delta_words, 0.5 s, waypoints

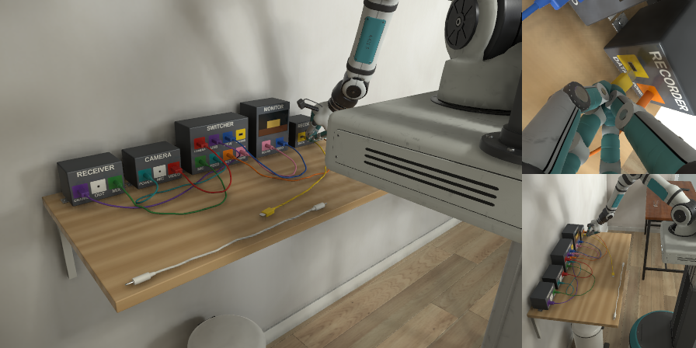R 168 366 1225, -36 76 53, 78 -6 62, 6, tips 0 -8 148, 4 1 149, 3 10 147, -7 13 148, -5 0 150. Base. Camera 1336, 0 38 93, 100 -1 0

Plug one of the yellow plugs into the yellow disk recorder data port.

R left 2 up 2 away 3 tipnear 4 ccw 5 tipleft 1 open 32t500531476i456512460m480467466r522466465l544512461 B500500500
